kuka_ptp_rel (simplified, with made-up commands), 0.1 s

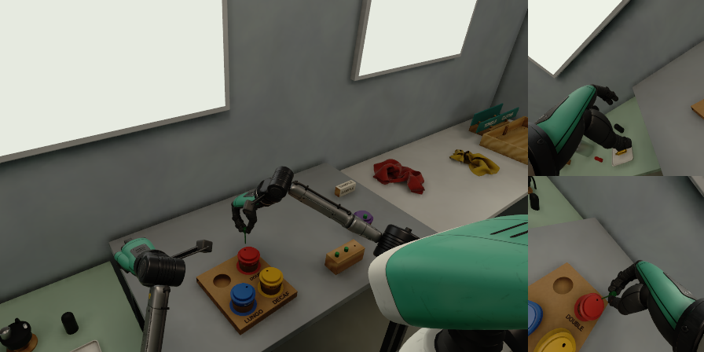R joints 69 14 -46 75 38 -81 22, 637 -40 162, 0 0 -100, 95 30 0, 5, tips 15 35 124, 23 54 125, 7 56 126, -10 43 57, -21 42 52. L joints 42 41 -19 113 26 -80 32, 588 262 212, 34 3 -94, -94 -7 -34, 80, tips 15 1 124, 24 -94 125, 7 -94 125, -10 -40 66, -22 -39 59. Torso joints 295. Base. Camera -44 382 852, 69 -49 -54, -56 -82 3

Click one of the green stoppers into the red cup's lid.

R: GRIP(0.0)
L: GRIP(79.9)
